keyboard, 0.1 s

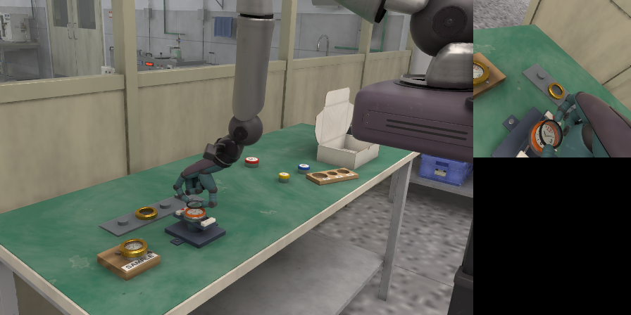R -84 429 926, -3 100 -4, -88 0 48, 23, tips 17 20 107, 17 73 108, 6 44 64, -10 42 58, -22 41 52. Base. Camera 1303, 1 31 95, 100 -4 0

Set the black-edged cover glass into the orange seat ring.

> f2 s1 x15
